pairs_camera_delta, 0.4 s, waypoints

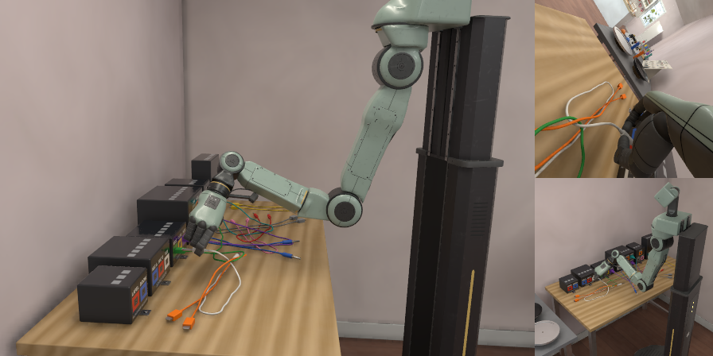R -185 201 1220, -38 91 18, -9 15 -98, 0, tips 22 42 128, 24 68 130, 8 54 76, -13 52 68. Base. Camera 525, 1 -98 -20

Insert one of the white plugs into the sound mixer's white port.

position x=-6 y=+4 z=+1 rotation rx=-0.2 ry=+0.1 rz=+0.1 thumb thumb_x=+1 thumb_y=+6 thumb_z=-3 index index_x=+1 index_y=-7 index_z=-4 middle middle_x=+0 middle_y=+0 middle_z=-1 ring ring_x=+0 ring_y=+0 ring_z=-1 | base forward=+0 left=+0 turn_left=+0.0
